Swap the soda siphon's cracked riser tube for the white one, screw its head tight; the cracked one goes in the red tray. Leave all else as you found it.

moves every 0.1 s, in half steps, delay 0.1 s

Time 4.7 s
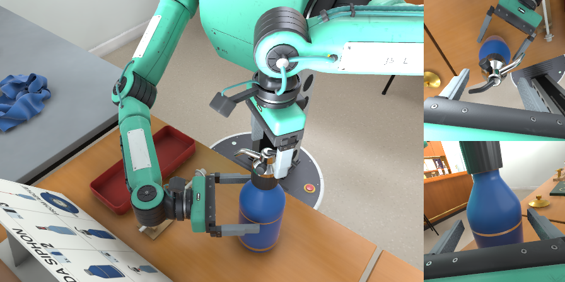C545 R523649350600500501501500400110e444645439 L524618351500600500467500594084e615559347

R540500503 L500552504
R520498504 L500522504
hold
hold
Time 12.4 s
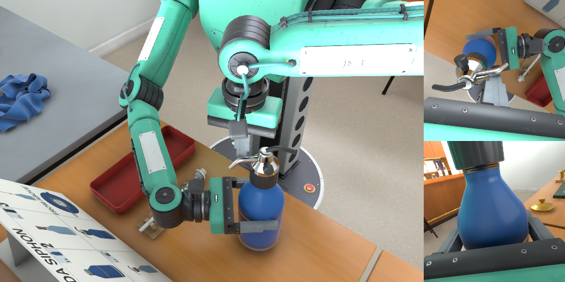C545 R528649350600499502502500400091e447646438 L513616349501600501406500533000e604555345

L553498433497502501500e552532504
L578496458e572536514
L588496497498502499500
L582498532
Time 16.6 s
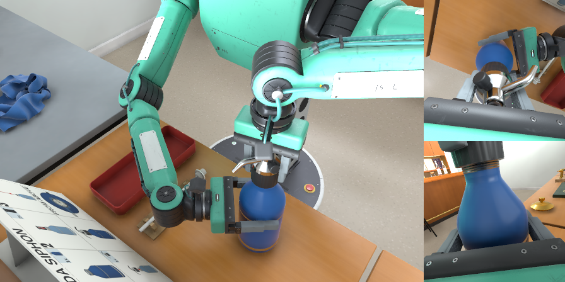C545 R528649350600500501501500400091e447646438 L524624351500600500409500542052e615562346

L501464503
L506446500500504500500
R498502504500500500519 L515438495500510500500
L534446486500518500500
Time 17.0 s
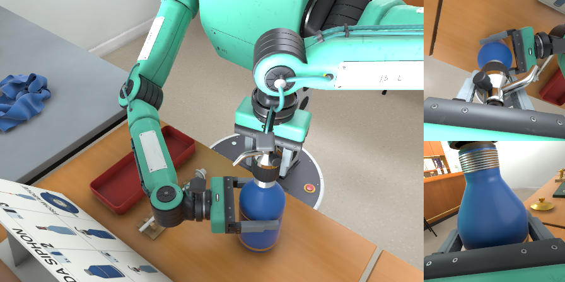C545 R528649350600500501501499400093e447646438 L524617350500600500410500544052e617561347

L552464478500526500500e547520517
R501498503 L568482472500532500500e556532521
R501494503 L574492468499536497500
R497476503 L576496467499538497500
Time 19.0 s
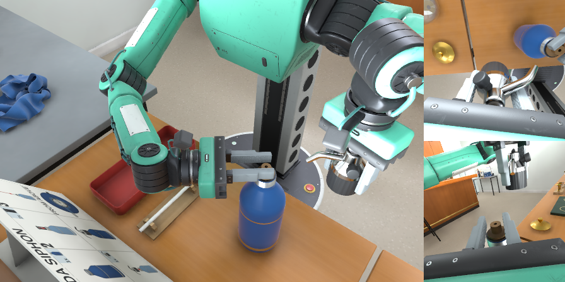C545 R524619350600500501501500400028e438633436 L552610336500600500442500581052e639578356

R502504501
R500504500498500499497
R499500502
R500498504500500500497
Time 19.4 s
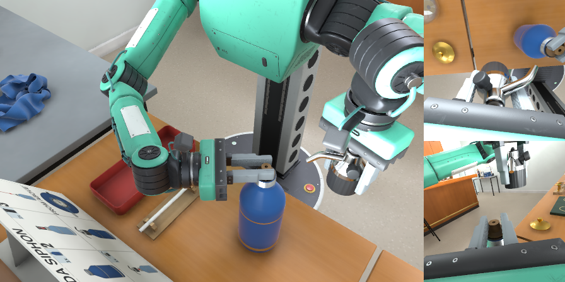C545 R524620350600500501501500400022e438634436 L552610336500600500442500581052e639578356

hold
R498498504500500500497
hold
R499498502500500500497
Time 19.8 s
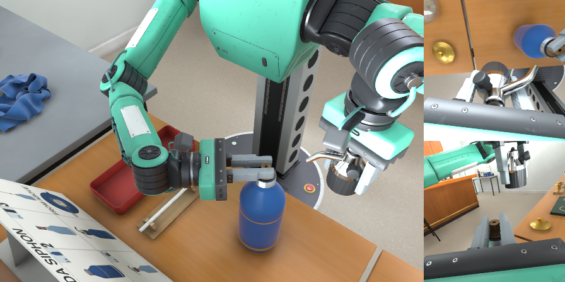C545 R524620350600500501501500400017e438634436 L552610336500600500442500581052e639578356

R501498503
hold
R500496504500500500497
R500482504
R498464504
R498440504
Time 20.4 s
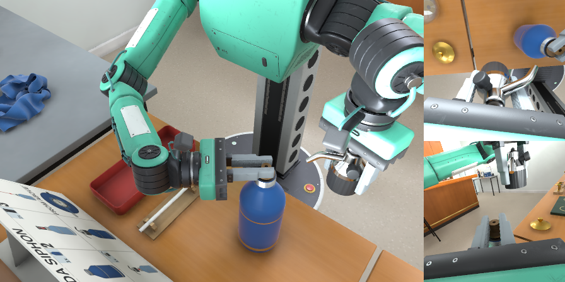C545 R525618350600500501501500400016e438632435 L552610336500600500442500581052e639578356

R500422504
R501402503e492444482
R501390503e493436480
R500386504e497436481
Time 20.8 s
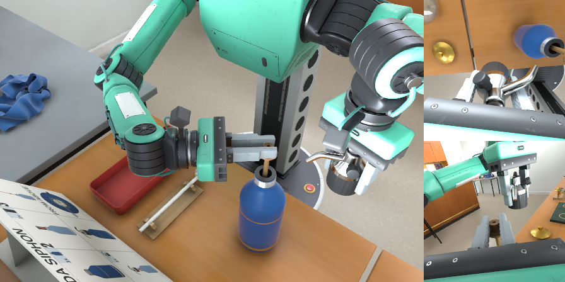C545 R524601350600500501501500400016e436622432 L552610336500600500442500581052e639578356

R500388504e501436481
R500384504e502432484
R500386504
R497396507497500501500
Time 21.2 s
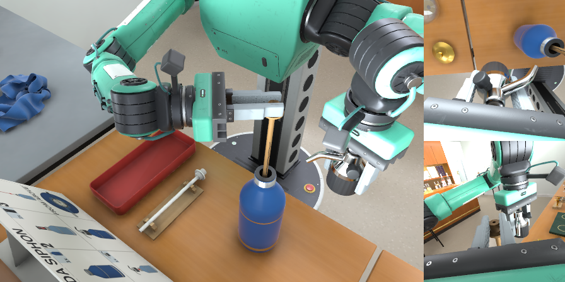C545 R525577350600500501501500400016e436607429 L552610336500600500442500581052e639578356

R492414514497498503500e514458486
R480446528494494508500e499470497
R468484541491492516500e478478511
R455522557488488523500e460492523
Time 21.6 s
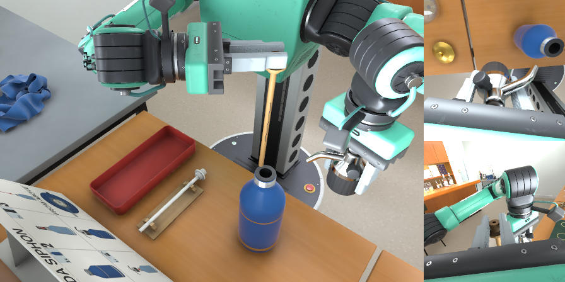C545 R522562353600506504504497400016e434600429 L553610336500600500442500581052e639578356

R447552567486486529500e451502530
R446568569485484531500e446504536
R446570569485484531500e448504537
R448574569485484531500e453508535
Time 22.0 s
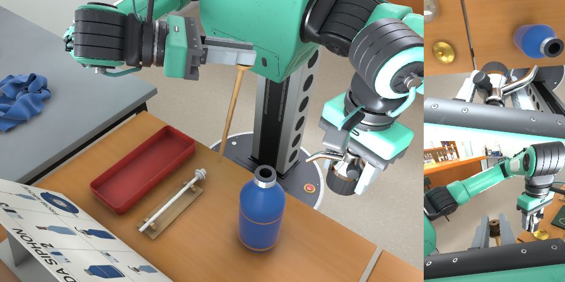C545 R511573367596527512515490402016e422600436 L552610336500600500442500581052e639578356

R448576567483482532500e454506539
R449576566483482532500
R451576562485484531500
R452578560485484531500
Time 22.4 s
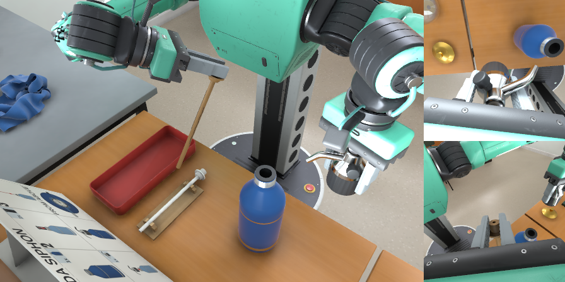C545 R501589380585549518529483406016e413602445 L552610336500600500442500581052e639578356

R452578558484484533500
R452580558484484533500e465494538
R453582556484484533500e464488541
R455580553485484531500e465490542
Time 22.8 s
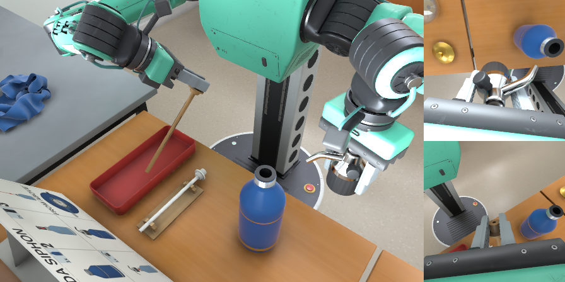C545 R491606392569569520543482412016e404601455 L552610336500600500442500581052e639578356

R457580552485484531500
R458582550485484531500
R458586550485484531500
R461586549485484531500
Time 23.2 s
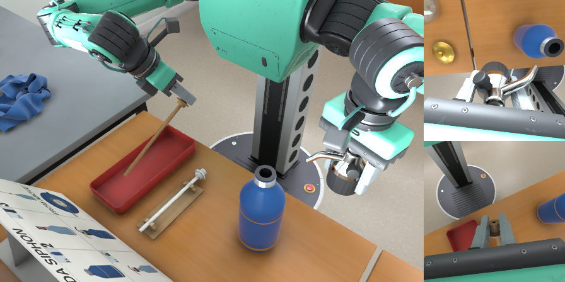C545 R482624403550585519557485419016e399602463 L552610336500600500442500581052e639578356

R461586547483484530500
R462588545483486530500
R463590543484486533500
R465588542485484531500
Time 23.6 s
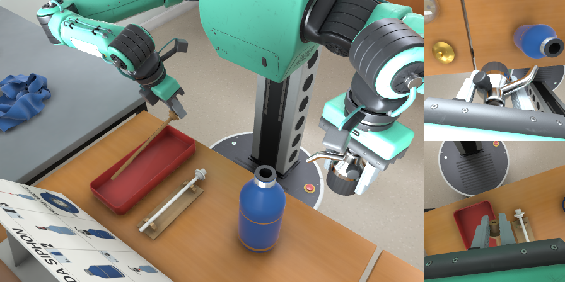C545 R474643412528595513568490427016e395606471 L552610336500600500442500581052e639578356

R470582537486484529500
R474570532488488525500
R480556527490492520500
R489532515494494510500
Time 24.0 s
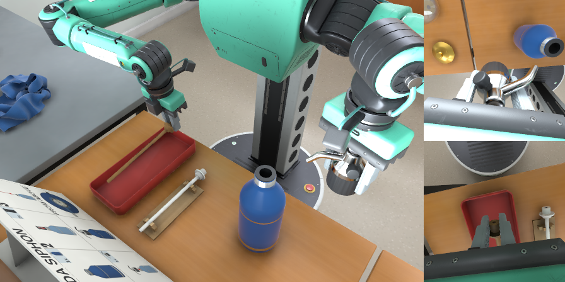C545 R468660419507600506576499435016e393609475 L552610336500600500442500581052e639578356

hold
R499498502
hold
R499504502
R498534499e502512501
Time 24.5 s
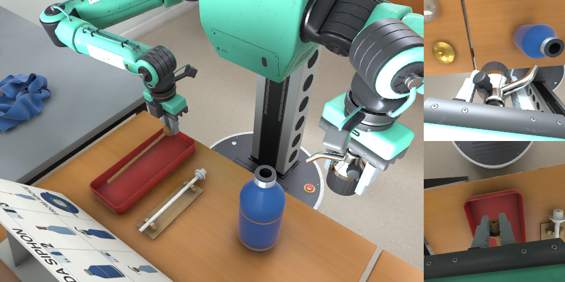C545 R467663420504600504578500437016e393610476 L552610336500600500442500581052e639578356

R499564497500498500500
R500568500
R501554503
R500534504
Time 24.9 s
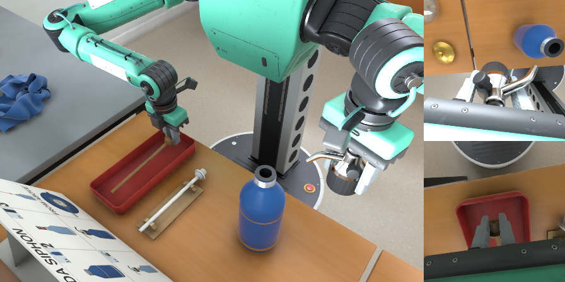C545 R467675420504600505578500438016e394616476 L552610336500600500442500581052e639578356

R500518504
R501508503
R499504502500500500523
R499504502500500500500
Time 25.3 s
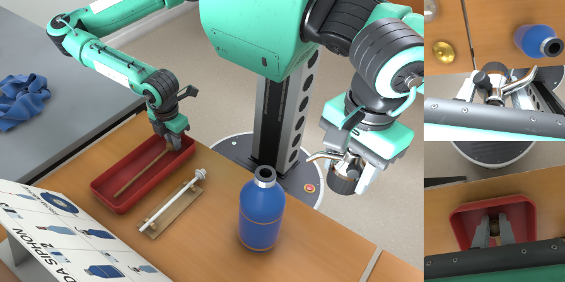C545 R467679420504600504578500438020e394618477 L552610336500600500442500581052e639578356

hold
hold
hold
hold
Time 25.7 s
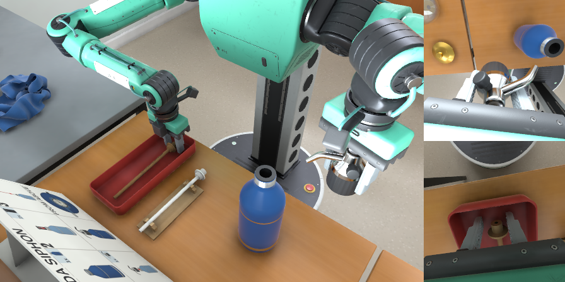C545 R467679420504600505578500438039e394618477 L552610336500600500442500581052e639578356

R500476500
R501454498
R506438490
R516434483499500502500
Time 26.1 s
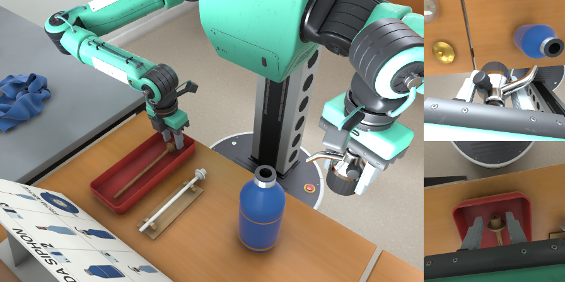C545 R468671419504600504578500438039e394614475 L552610336500600500442500581052e639578356

R528436468e519462449
R540444456497500501488
R551460445497500503500
R559476440497500503500
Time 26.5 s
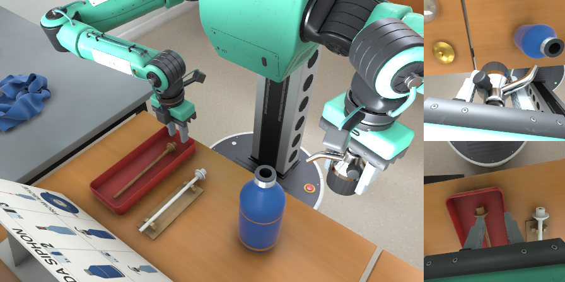C545 R475660409502600503578500438027e400608462 L552610336500600500442500581052e639578356

R560494438497500503500
R557506441495500502500
R547514450
R537516463
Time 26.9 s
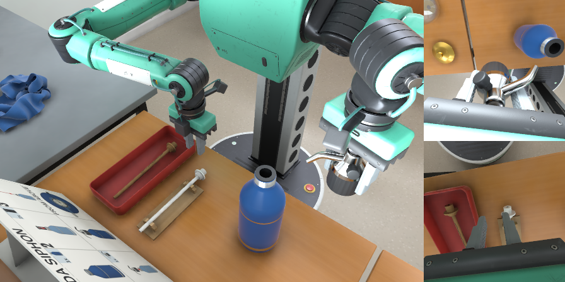C545 R487661396500600501578501437027e411608448 L552610336500600500442500581052e639578356

R520510482497500501500
R506502496
hold
hold
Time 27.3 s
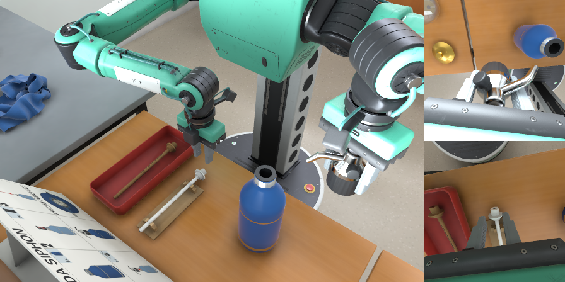C545 R490662394500600500578500437027e413609446 L552610336500600500442500581052e639578356

hold
R499532502e502512501
R498564499500502500500e502532505
R497568501e505534504
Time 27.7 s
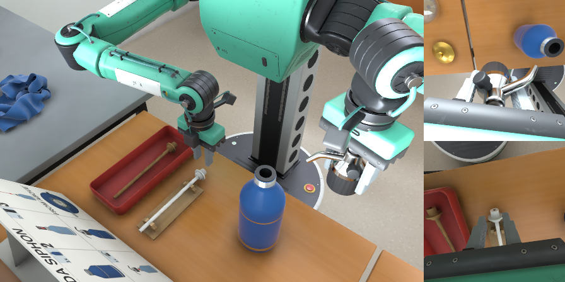C545 R489669393500600500578500437027e414612446 L553610336500600500442500581052e639578356

R499552502498500499497
R501532503
R499518502500500500496
R499506502
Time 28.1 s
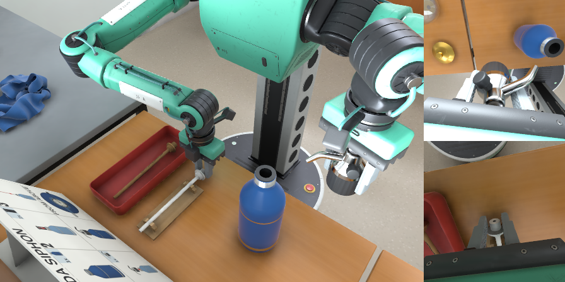C545 R489677393500600500578500437020e414616447 L552610336500600500442500581052e639578356

hold
hold
R499498502500500500497
hold
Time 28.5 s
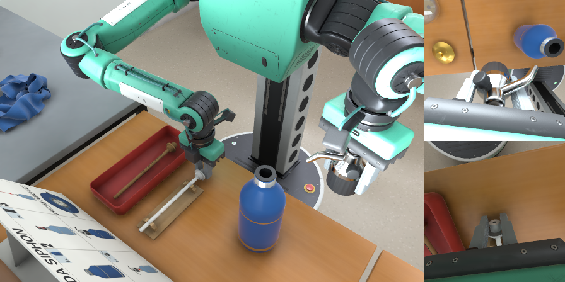C545 R489677393500600500578500437017e414616447 L552610336500600500442500581052e639578356

R501498503498500499497
hold
R499498502500500500500
R499498502500500500497
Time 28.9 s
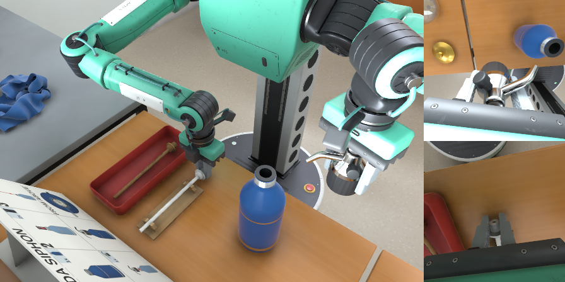C545 R489677393500600500578500437016e414617447 L552610336500600500442500581052e639578356

R501488503
R501472503
R501452498501502498500
R505436493505504493500
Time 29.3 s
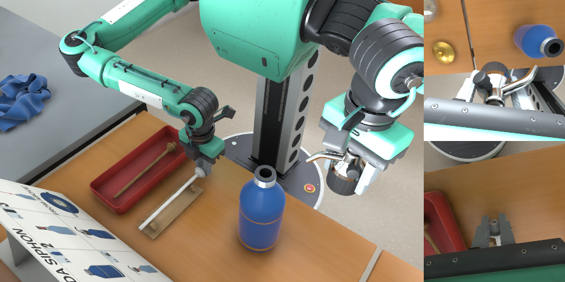C545 R489672393501600500577500437016e414614447 L552610336500600500442500581052e639578356

R511422485508506486500
R516412476510510480500
R520406472512512475500e507478488
R522406468514514471500e513482484
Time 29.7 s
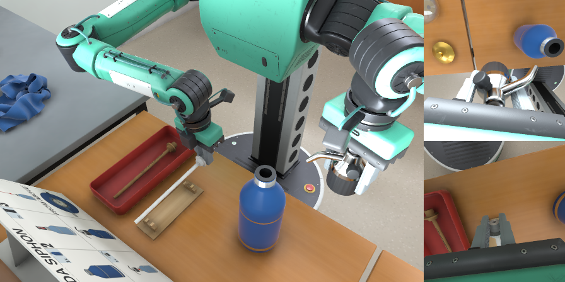C545 R492654388515599507572494431016e415609444 L552610336500600500442500581052e639578356

R524406467515514469500e516484483
R527404466515514469500
R525404465515514469500
R525406465515514469500
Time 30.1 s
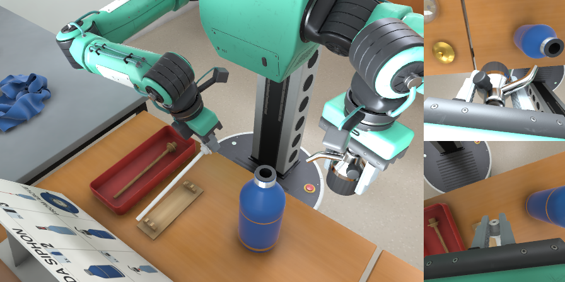C545 R498634380538592514563486423016e418606440 L552610336500600500442500581052e639578356

R524408467515516469500
R526406468515516469500
R526408468515514469500
R526410468515514469500
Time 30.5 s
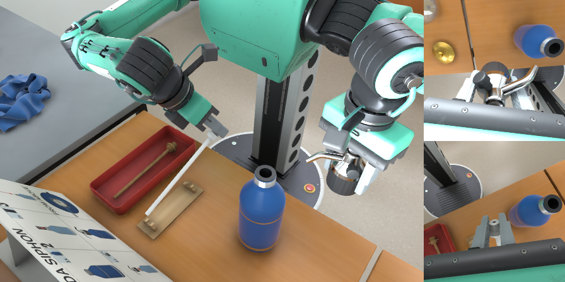C545 R503615372559579518550482415016e424603436 L552610336500600500442500581052e639578356

R526412468515514469500
R526412469515516469500e527486481
R527412470516516467500e527484481
R527412470516516467500
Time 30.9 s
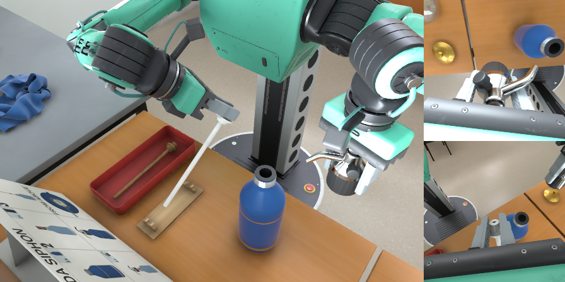C545 R508596365577561519536482409016e430600431 L552610336500600500442500581052e639578356

R527416470515514469500
R526420474515514469500
R526422474515514469500
R525424476515516469500
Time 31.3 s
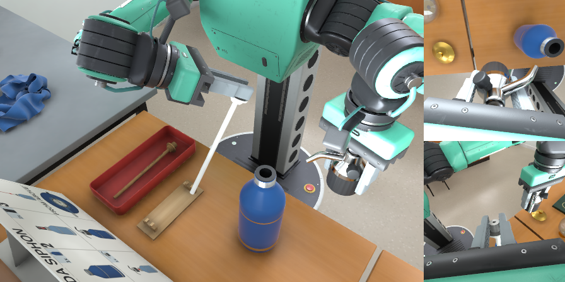C545 R514579358590540516523486404016e436599428 L552610336500600500442500581052e639578356

R527426476515516469500
R528432479515514469500
R528440484515514469500
R529448486515514469500e516518493
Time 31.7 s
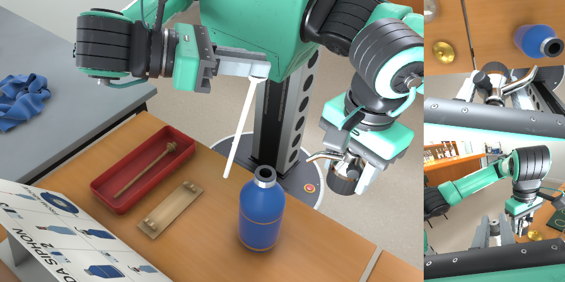C545 R520565353598517509510493401016e441601425 L552610336500600500442500581052e639578356

R528462490513514473500
R522482494510510480500
R513502499506506485500
R506516502
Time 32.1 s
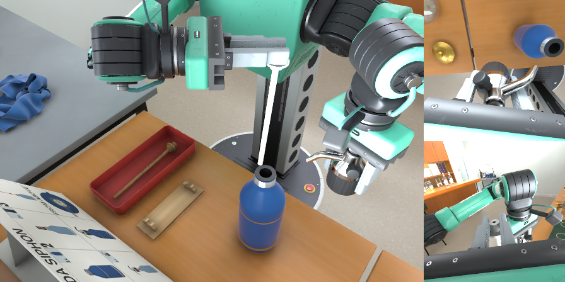C545 R524561350600502502502500400016e442606425 L552610336500600500442500581052e639578356

R503518503502502496500
hold
R500500504
hold
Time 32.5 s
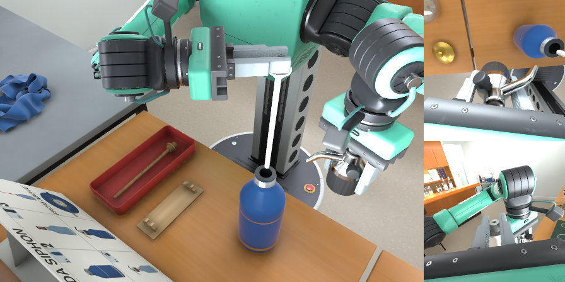C545 R525564350600500501501501400016e442609426 L552610336500600500442500581052e639578356

hold
R499500502
R497506501497500501500
R497520501
R499536502
R499556502
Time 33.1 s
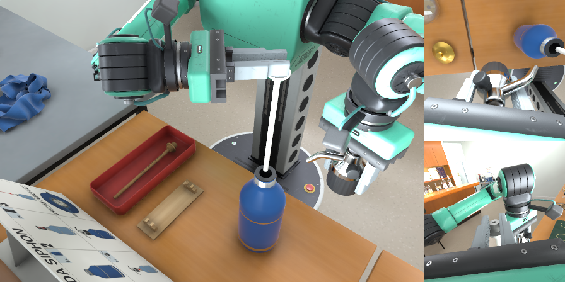C545 R524567350600500501501500400016e442612426 L552610336500600500442500581052e639578356

R498572504
R500586504
R500596504e501558518
R500606504e501558520
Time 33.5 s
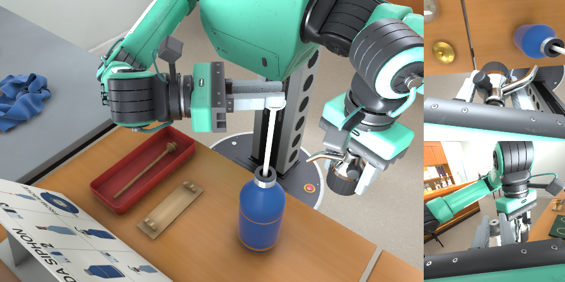C545 R524584350600500501501500400016e442624430 L552610336500600500442500581052e639578356

R498606504
R498594504
R501572503
R500540504
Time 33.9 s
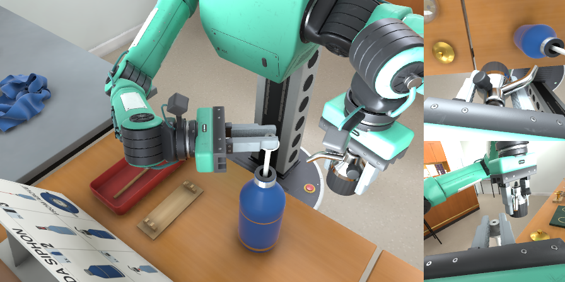C545 R524605350600500501501500400016e443635434 L552610336500600500442500581052e639578356

R500512504
hold
hold
R501518503
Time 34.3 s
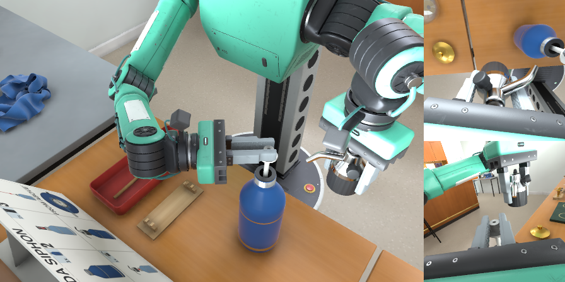C545 R524608350600500501501500400016e443636434 L552610336500600500442500581052e639578356

R501538503
R501542503
R500534504
R500526504
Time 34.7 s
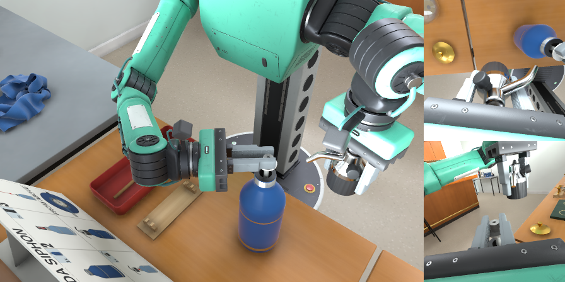C545 R525616350600500501501500400016e445640436 L552610336500600500442500581052e639578356

R499518502
R499510502
R501506503500500500540
R500500504500500500540
